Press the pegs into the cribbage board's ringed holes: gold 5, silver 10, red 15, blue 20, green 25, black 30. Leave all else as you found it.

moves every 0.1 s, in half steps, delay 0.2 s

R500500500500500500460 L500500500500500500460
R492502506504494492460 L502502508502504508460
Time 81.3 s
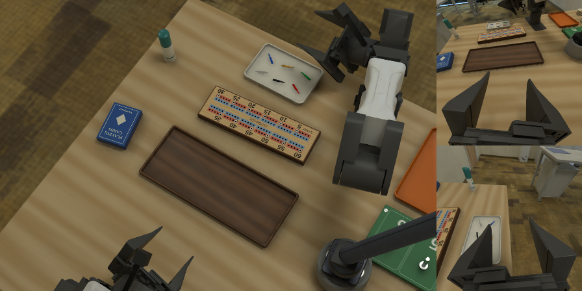C563 R518791459429539558549468581075 L451792347551539577571531437075

R477504513509486482460 L503506518503512518460
R461506518520474467464 L502512536508522534470
R445508517532460454500 L501516556515532551500
R446516505541450446500 L504516576519536561500
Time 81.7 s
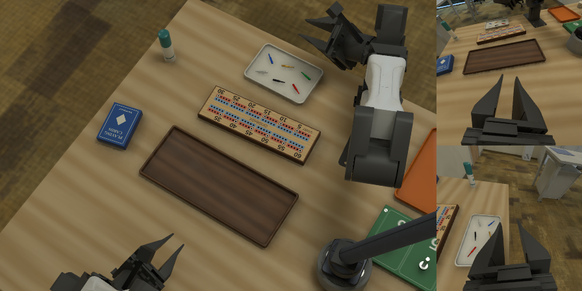C563 R513792461428544554537458583013 L451793350552543574561541433013

R455524488545442442500 L507512591522538567500
R467532474545440442500 L513504597527536565500
R478534471543438444500 L517498595529534560500
R485532471543434446500 L523498595529530554500
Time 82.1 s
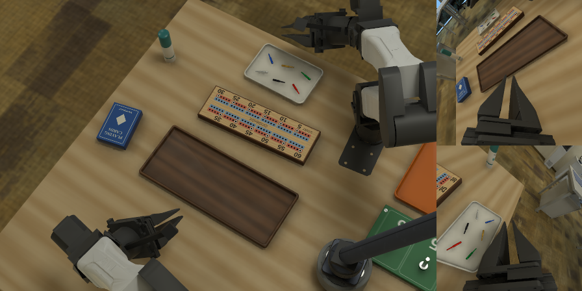C563 R504796459430557542485430570013 L453795367549554569519570432013

R489532473543430448500 L529496598531528550500
R495530476543430452500 L535496598532524546500
R501528478540428454500 L537494594532522544500
R505524482538426456500 L541492592532520540500
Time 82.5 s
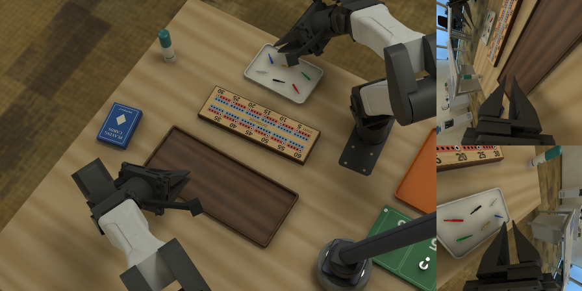C563 R502803454436571530435429529013 L458794386543555572480583448013

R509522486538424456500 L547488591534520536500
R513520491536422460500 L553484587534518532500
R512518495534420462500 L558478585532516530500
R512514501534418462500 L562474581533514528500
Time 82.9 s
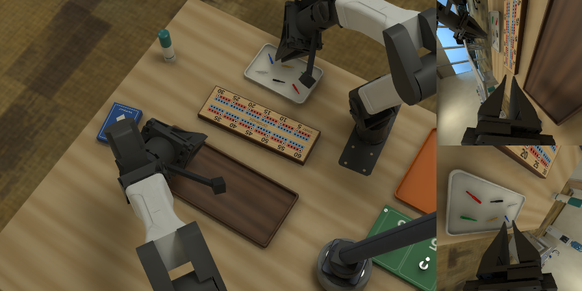C563 R503807451446582519417452472013 L467792404539548578453584472013

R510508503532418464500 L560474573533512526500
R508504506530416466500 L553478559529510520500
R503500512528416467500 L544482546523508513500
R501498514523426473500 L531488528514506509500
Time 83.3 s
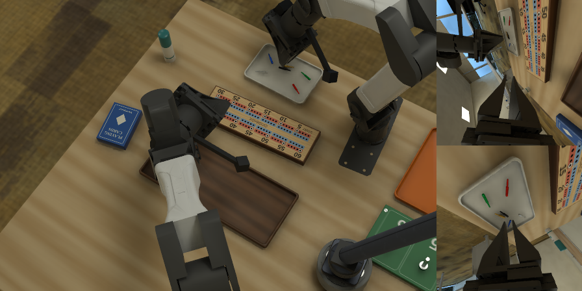C563 R505810451460591511440483422013 L479787418539537585438578494013

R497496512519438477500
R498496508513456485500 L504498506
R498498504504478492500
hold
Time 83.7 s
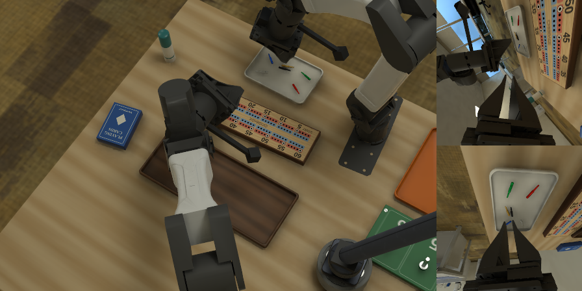C563 R505809454470595508478502402013 L482785422540533586435576501013

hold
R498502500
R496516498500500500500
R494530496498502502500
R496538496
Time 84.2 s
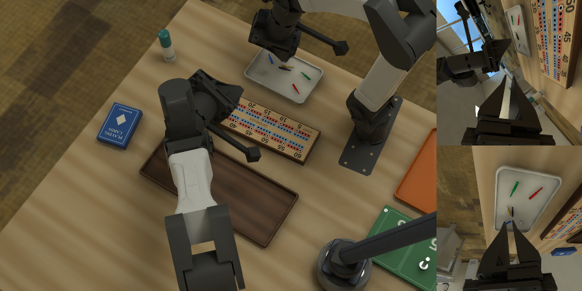C563 R505809454471595508481502402013 L482785422540533586435576501013

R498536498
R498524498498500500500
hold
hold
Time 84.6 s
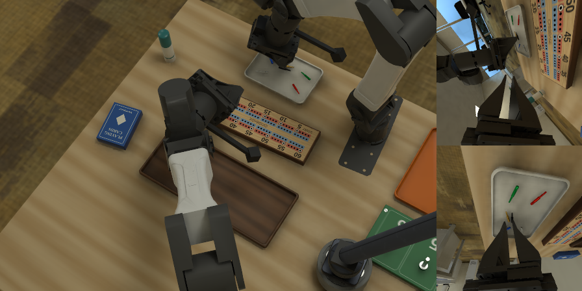C563 R504815453470595507480501402013 L482785422540533586435576501013

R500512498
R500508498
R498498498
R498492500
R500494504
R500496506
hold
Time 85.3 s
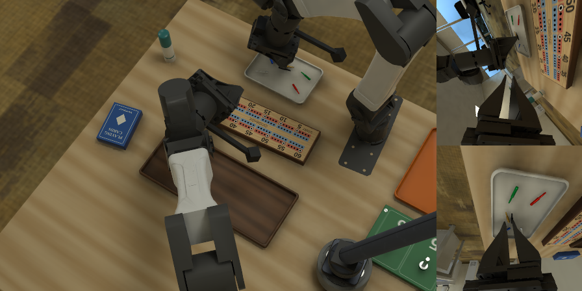C563 R505814453471595506480500402013 L482785422540533586435576501013

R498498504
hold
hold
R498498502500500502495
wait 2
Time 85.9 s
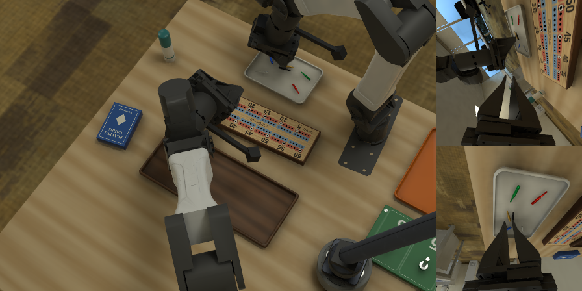C563 R505814454470595506480500402013 L482785422540533586435576501013

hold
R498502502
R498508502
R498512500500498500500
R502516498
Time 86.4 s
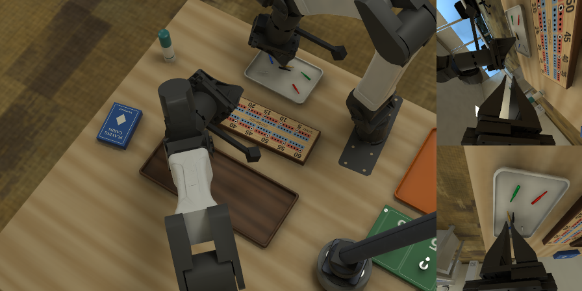C563 R505814454470595507479500402007 L482785422540533586435576501013

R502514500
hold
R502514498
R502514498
